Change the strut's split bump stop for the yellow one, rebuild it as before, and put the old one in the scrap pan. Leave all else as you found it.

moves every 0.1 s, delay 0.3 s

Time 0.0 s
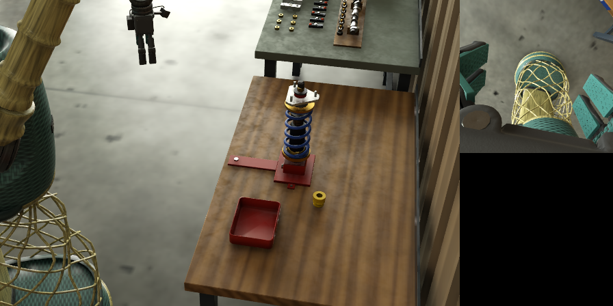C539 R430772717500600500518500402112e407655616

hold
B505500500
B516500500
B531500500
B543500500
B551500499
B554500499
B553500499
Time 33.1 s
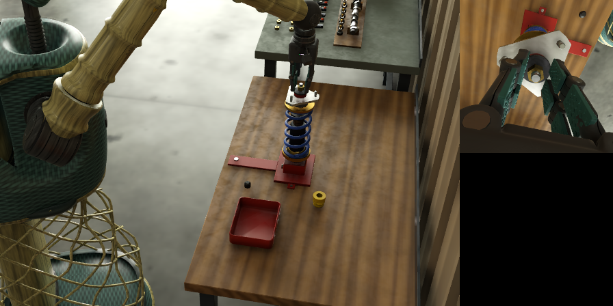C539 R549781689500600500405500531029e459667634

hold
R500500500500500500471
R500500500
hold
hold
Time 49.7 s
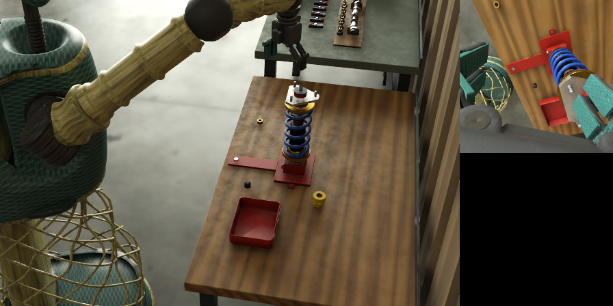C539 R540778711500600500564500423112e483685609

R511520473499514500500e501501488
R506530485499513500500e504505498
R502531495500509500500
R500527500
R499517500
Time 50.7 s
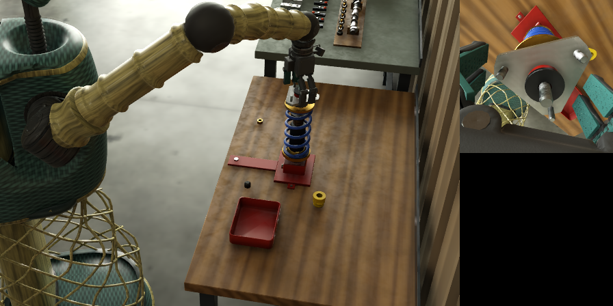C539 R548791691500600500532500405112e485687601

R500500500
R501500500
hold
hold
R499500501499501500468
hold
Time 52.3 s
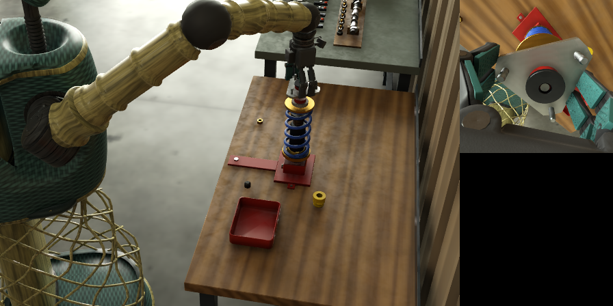C539 R549781691500600500532500405094e481682600

R503501462e495498470
R503514458e498503467
R503520458e499504469
R502523460e499505471
R502525462e500507472
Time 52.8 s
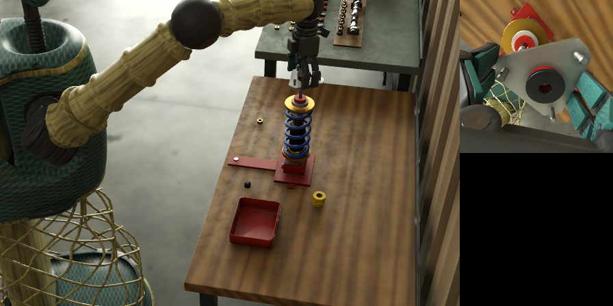C539 R550771680500600500532500405094e478679590

R502526462e500509473
R502527462e500509474
R501528463e500510475
R502528464e500511477
R502530464e501512478
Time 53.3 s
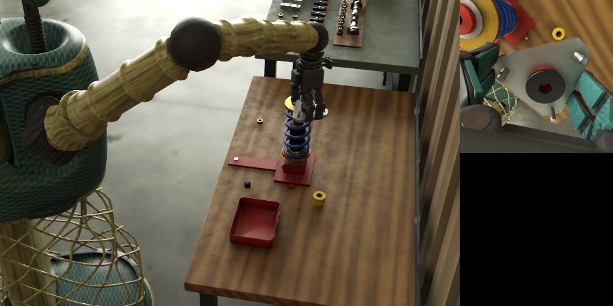C539 R552786655500600500532500405094e478685570

R502530465e501512478
R502531466e502513480
R501532467e502514481
R501533468e503515482
R501535469e504516484
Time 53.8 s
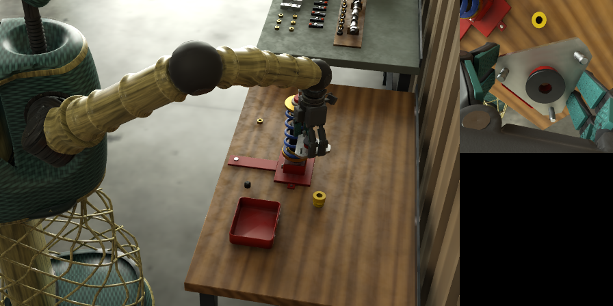C539 R553803635500600500532500405094e479692558

R502536471e504516486
R502536473e505517488
R501538475e506519489
R501539478e508519492
R500541480e509520495
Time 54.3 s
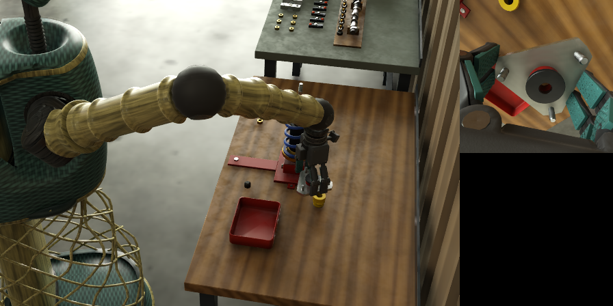C539 R554823618500600500532500405094e481701549

R500542483e510521497
R500544487e512523500
R500543491e514522504
R499538496e513520506
R499530499e511517507
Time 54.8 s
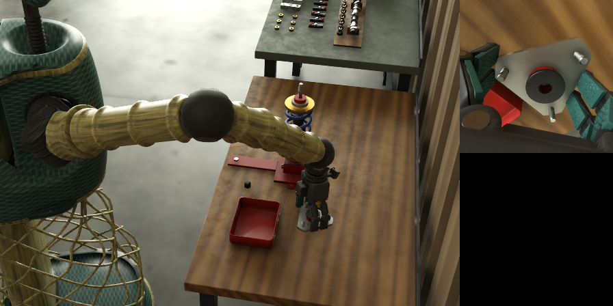C539 R555847607499600500532500405094e487713546

R500520500e507512505
R500512500e504507503
hold
hold
R499503500500500500517
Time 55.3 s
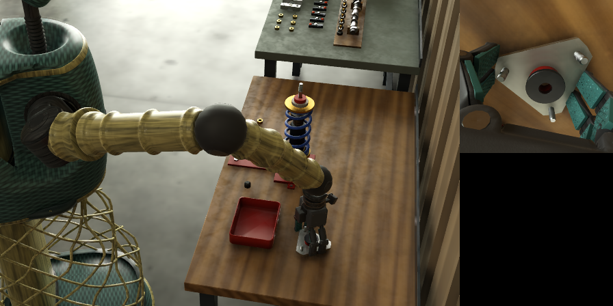C539 R555864605500600500532500405094e492722549

hold
hold
hold
R499491501
R500478501
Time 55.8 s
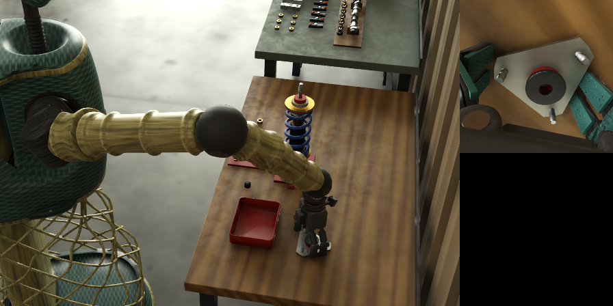C539 R555865605500600500532500405112e492722549

R500465501e488481492
R500455502e484477489
R499450505e483474492
R499448509e484474496
R500447513e485475498
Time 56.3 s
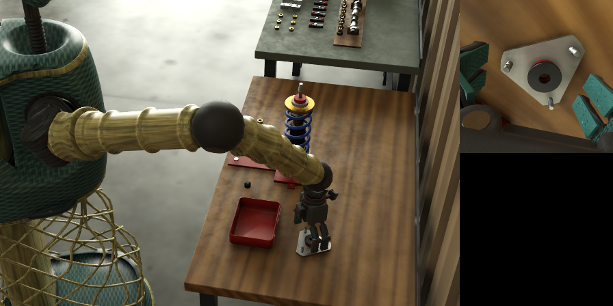C539 R555854605500600500532500405112e487714546

R500448515e486476501
R499451519e488477505
R499453523e490479509
R498454527e492480512
R498455531e494481514
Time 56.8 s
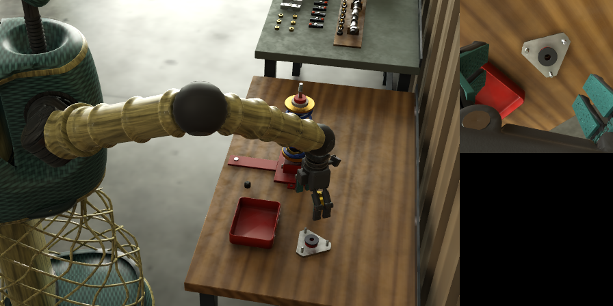C539 R555826611500600500532500405112e479700545

R498458533e496482518
R498461536e497483521
R498464539e499484524
R498466541e500485525
R498469543e501487528
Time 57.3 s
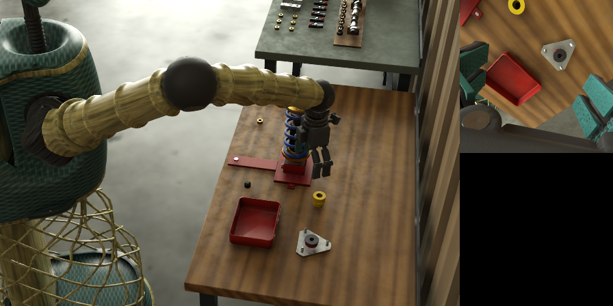C539 R553801627500600500532500405112e475690554

R498471544e502489529
R497473546e502490531
R497475547e503491532
R497479548e504493534
R497483550e505495537
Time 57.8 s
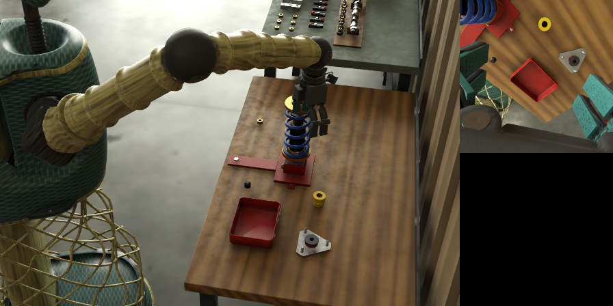C539 R552783650500600500532500405112e476682570

R497492550e506499538
R497503549e508503537
R497519542e511509533
R498535530e513513525
R499542517e514516516
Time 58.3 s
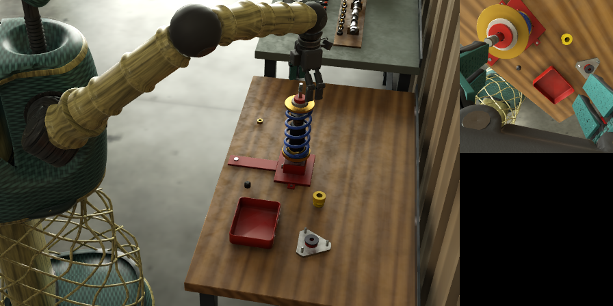C539 R550775677499600499532500405112e479681591

R500541506e512515509
R500534501e509512504
R499525500e507509502
R499516500e504505501
Re502502500
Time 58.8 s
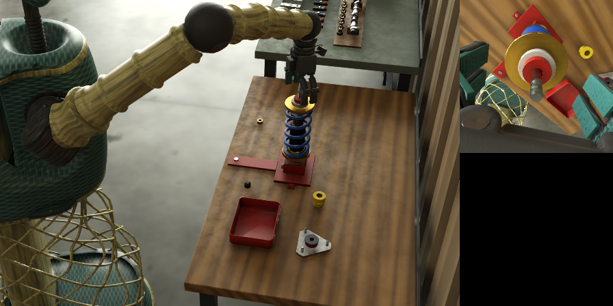C539 R550794689499600499532500405112e486688601

hold
hold
hold
R500500500500500499460
R500500500500500499460
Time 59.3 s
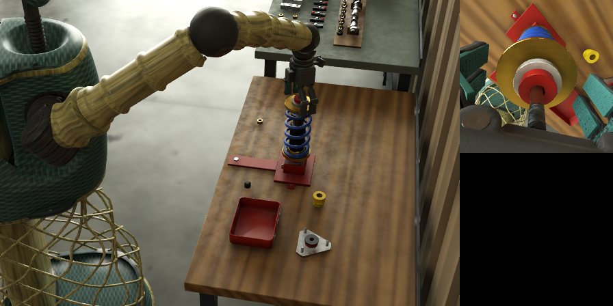C539 R549800689500600500532500405112e487690601

R500500500500500500462
R500500500
hold
hold
R500494500
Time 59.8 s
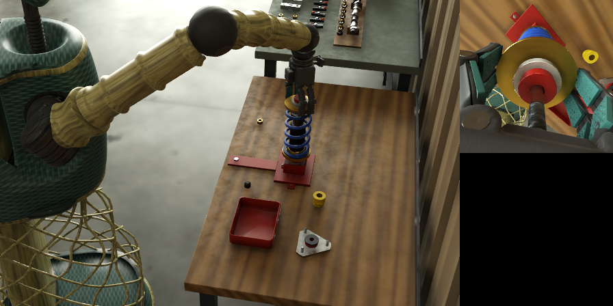C539 R549800689500600500532500405089e487689601

R500482500
R500468500
R499460501e490488494
R499458501e490489494
R500459500e490488496
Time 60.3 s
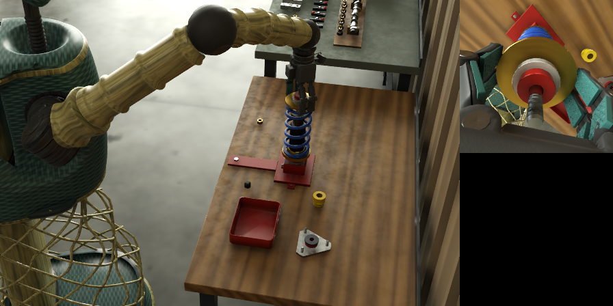C539 R550793689500600500532500405089e485686600

R503460498e491488496
R506461496e493491497
R515473491
R525494485
R532513481
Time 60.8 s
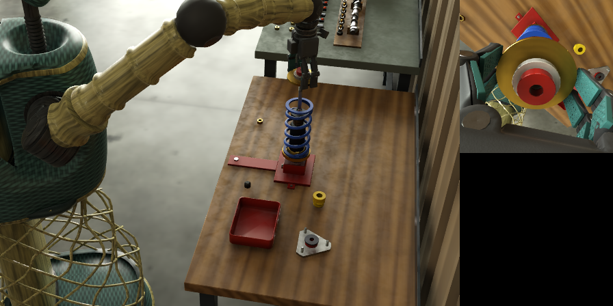C539 R551770688500600500532500405089e479680597

R533524480
R531530480e518524495
R529533481e518525495
R528535482e517524497
R526536483e516524499
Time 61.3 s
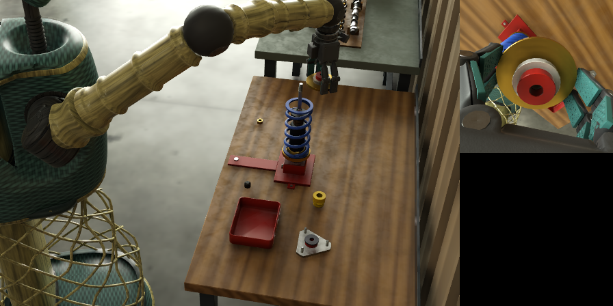C539 R567777678499600500532500405089e486689595

R524538484e516525499
R522539486e516526500
R521541487e515527501
R518543488e514527502
R516543490e513526502
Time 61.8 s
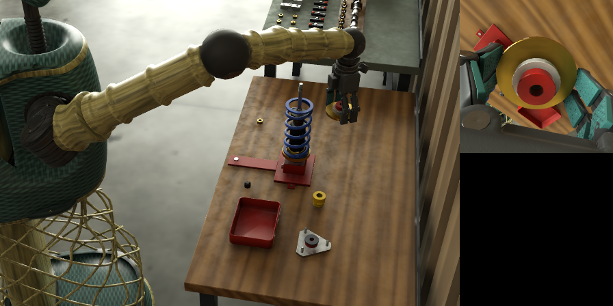C539 R581798669499600500532500405089e495703594

R514545491e513527503
R512546493e512528503
R509547494e512529504
R508547495e510529504
R506547496e510529505
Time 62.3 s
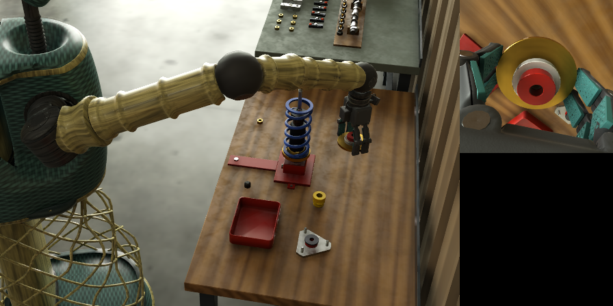C539 R591823663500600500532500405089e503719596

R504547497e509529505
R502547499e508529506
R501544499e508528508
R500538500e506524506
R499528500e504518504
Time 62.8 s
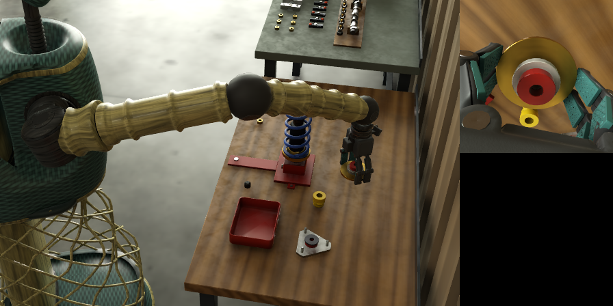C539 R594849661500600500532500405089e508736599

R499517500e503512503
R500507500
R499502501
hold
hold
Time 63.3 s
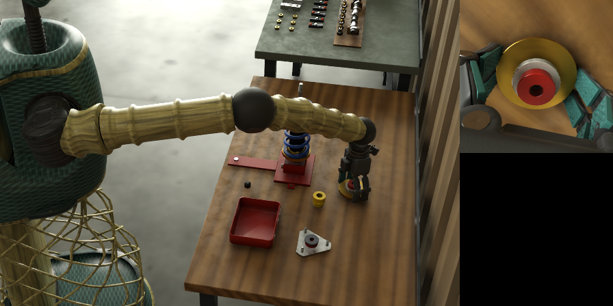C539 R594863661500600500532500405089e510745601

R499503500500499500523
hold
hold
hold
R500491501
R500478501
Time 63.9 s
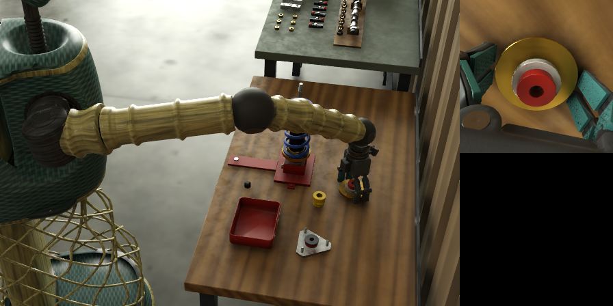C539 R594864661500600500533500405112e510745601

R500464501
R499453500e494472492
R498447501e492469491
R497446502e491468493
R495445504e490468495
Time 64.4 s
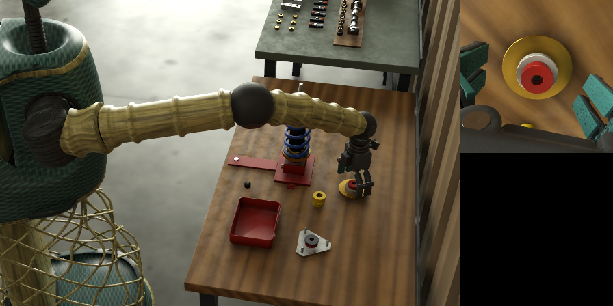C539 R594852661500600500533500405112e508736599

R492445505e489468496
R490445506e488468496
R488446508e487468497
R485448511e486469498
R481450513e485470499
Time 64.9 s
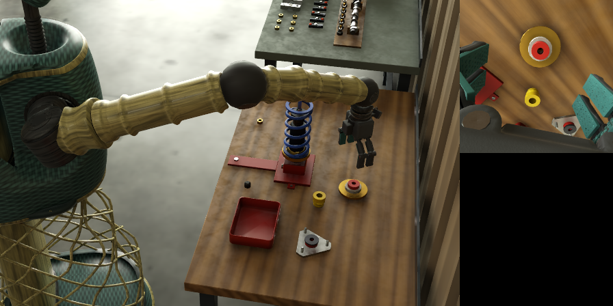C539 R591822663501600500533500405112e502717595

R477452515e484470499
R472455518e483470500
R468460521e483470502
R464464523e482471503
R461472525e483474504
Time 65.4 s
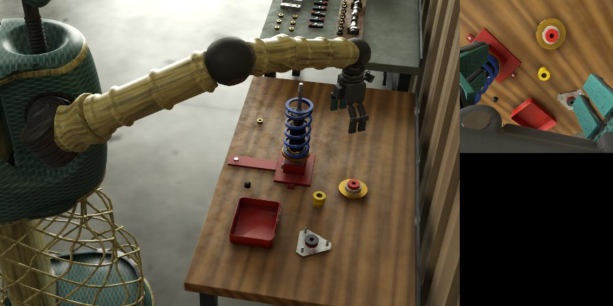C539 R581795670501600500533500405112e493700594

R458481527e484477506
R461495526e488484508
R466514522e494493509
R475533516e502502509
R485545510e509510509
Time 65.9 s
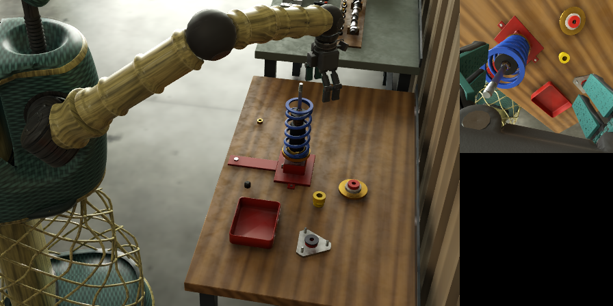C539 R559779683501600500533500405112e484686597

R492543505e511514507
R497533502e509512504
R499519500e505507502
Re502503501
hold
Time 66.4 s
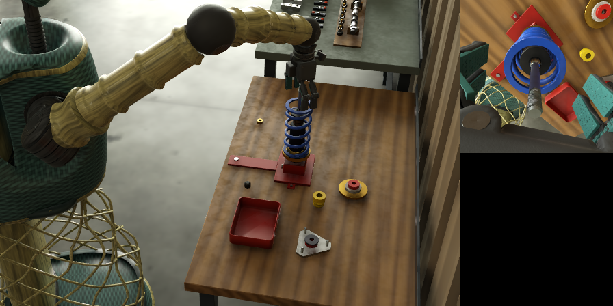C539 R550798689500600500533500405112e487690601

R500499500
hold
R500500500500501500460
R500500500500501500460
R500499500500500500461
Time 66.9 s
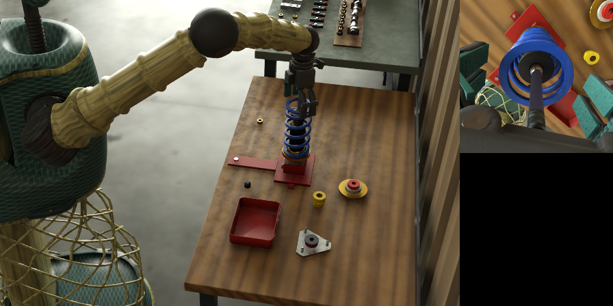C539 R549802689500600500533500405112e487690601

hold
R499500501
hold
R499492501
R500478501
R500462501e491487494
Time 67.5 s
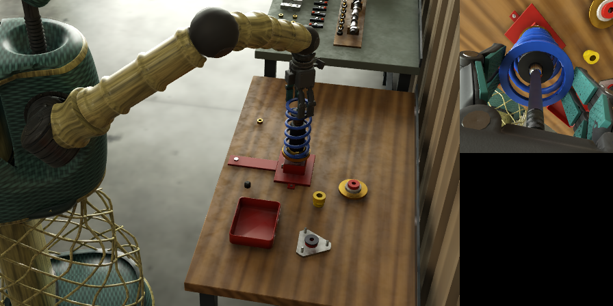C539 R550801689500600500532500405083e487690601

R499449500e488484492
R499447500e487483493
R500449500e487484495
R500452500e488486496
R499451501e488487497
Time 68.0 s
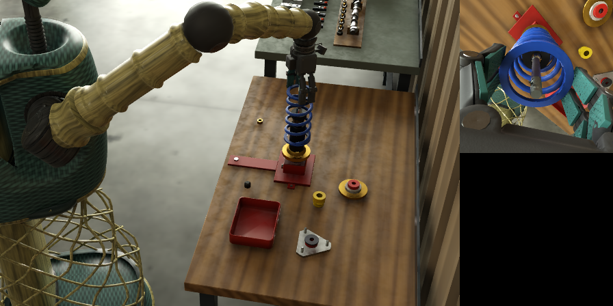C539 R549783689500600500532500405083e483684599

R499450501
R499451500
R500451500
R499452501e491490500
R499452501
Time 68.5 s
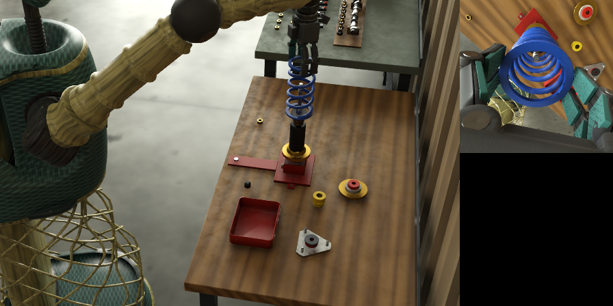C539 R550758689500600500532500405083e476677597

R500452500
R500454503
R500457508500502499500
R501471518500504499500e499499519
R503492529500504500500
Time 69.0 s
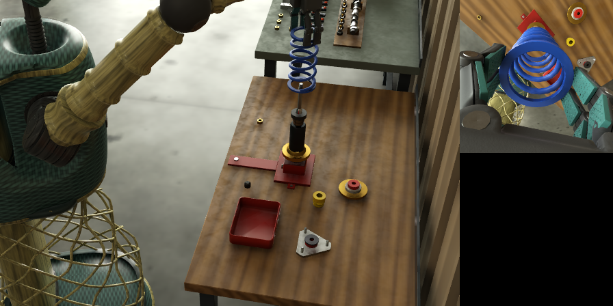C539 R550734689499600500532500405083e470671600

R506513536500504500500
R506526539500504499500
R504532539500504499500
R503535536500505500500e513518531
R504538534500505500500e513520528
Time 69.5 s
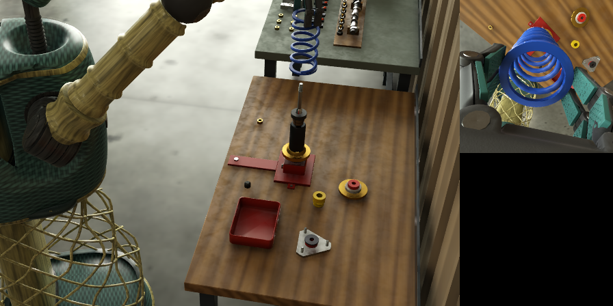C539 R552734705500600500525500403083e473674615

R504541531500505499500e511520528
R503542528500505499500e510520526
R502542525500504500500
R502544522500504500500
R502547519500505499500
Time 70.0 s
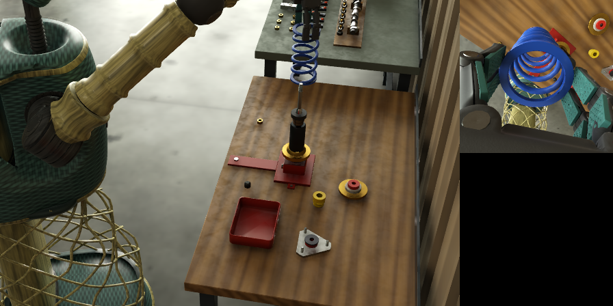C539 R554757724500600500516500401083e480686631

R501548516500505499500e510521517
R500547512499505500500e511523515
R501548509499505500500e510523515
R501549507500505500500
R499550506500504500500
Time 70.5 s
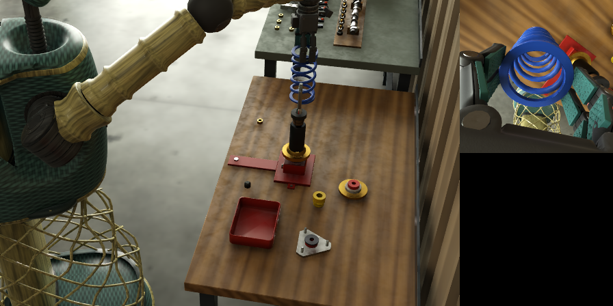C539 R556785734500600500507500400083e485698641

R499550503500504499500
R499544502500504499500e509521508
R500535500499503500500
R499524499
R499514499
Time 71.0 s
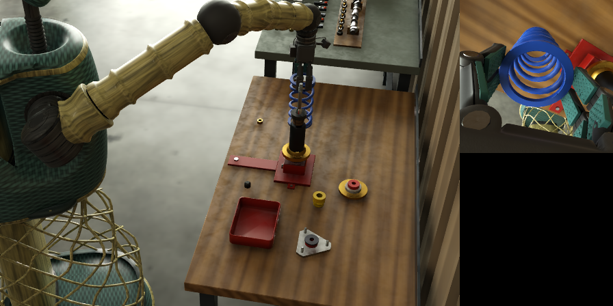C539 R556813737500600500498500400083e490711648

R499505499
hold
hold
hold
R499503499500500500529
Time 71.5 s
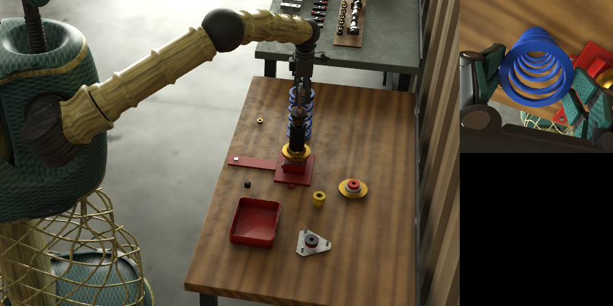C539 R556822737500600500497500400083e492715649

hold
R499501500
hold
R499498500499500499500
R499488498499502497500
